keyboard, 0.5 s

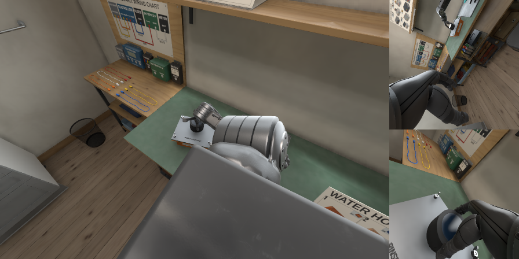R 13 595 493, -2 100 1, -9 -1 100, 81, tips 13 -7 104, 19 90 104, 5 88 106, -9 36 47, -18 35 43. L -585 442 -198, -38 91 18, -42 0 -91, 56, tips 13 -5 105, 20 -74 106, 5 -74 106, -8 -34 55, -18 -33 50. Base. Head -60 53. Camera 1533, 0 80 60, 100 0 0

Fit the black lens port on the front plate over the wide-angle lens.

R> d1 r9 w2 q50 thumb 0 -3 0 index 1 -1 0 little 1 -2 2
